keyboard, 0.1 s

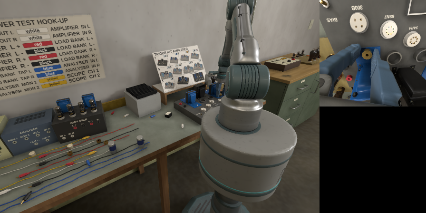R 404 533 1087, -6 100 0, -98 -6 -20, 32. Base. Camera 589, -3 49 87, 100 7 0

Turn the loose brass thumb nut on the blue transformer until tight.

> d1 s2 q9
